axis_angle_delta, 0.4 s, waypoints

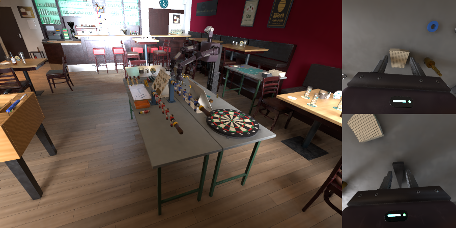R 596 -159 28, 0 0 -100, -27 -96 0, 38. L 589 124 28, 0 0 -100, 34 -94 0, 61. Base. Camera 1563 2271 852, -32 -81 -50, -93 36 2

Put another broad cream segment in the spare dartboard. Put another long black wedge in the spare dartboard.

right position: -0.1 0.1 -0.2; rotation: 0.15 -0.98 -0.15 0.3; gripper: 3.7
left position: -0.1 0.1 -0.2; rotation: 0.66 -0.63 0.40 0.2
base: 0.0 0.0 0.0
